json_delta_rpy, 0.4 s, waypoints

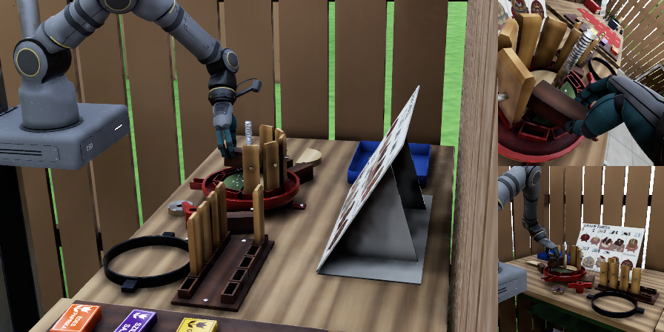R 490 57 115, 18 0 -98, 0 -100 0, 25, tips 11 20 104, 21 57 105, 6 58 105. Base. Camera 979 -1475 670, -26 90 -35, 96 27 -4

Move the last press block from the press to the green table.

{"arm": {"position": {"x": -54.0, "y": 57.1, "z": -2.1}, "rotation": {"roll": 0.0, "pitch": 0.1, "yaw": -0.1}, "grip": 0.13, "thumb": {"thumb_x": 6.8, "thumb_y": 39.0, "thumb_z": -19.0}, "index": {"index_x": -3.4, "index_y": -20.0, "index_z": -7.0}, "middle": {"middle_x": -1.5, "middle_y": -19.7, "middle_z": -8.9}}, "base": {"forward": 0.1, "left": 0.1, "turn_left": 0.0}}
